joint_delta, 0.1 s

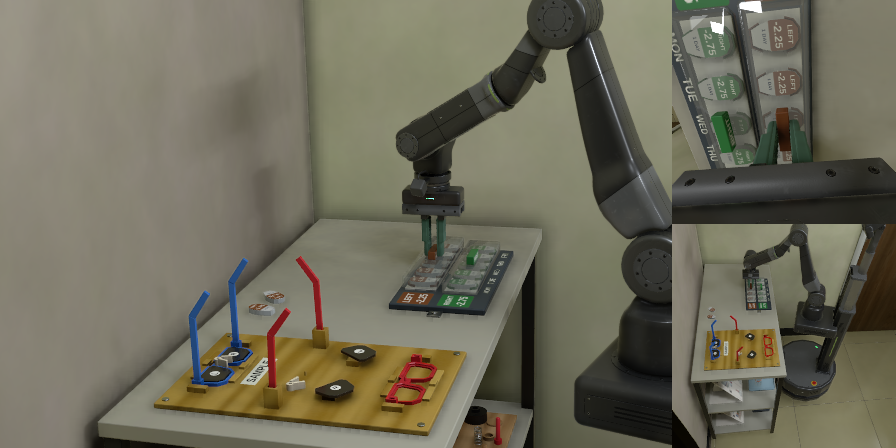R joints -1 31 91 0 59 -104, 521 -55 53, 0 0 -100, 96 27 0, 13. Torso joints 453. Base. Camera -450 1749 720, 53 -80 -29, -84 -54 -4

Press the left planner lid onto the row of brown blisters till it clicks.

R500504503500492500487 B500500500
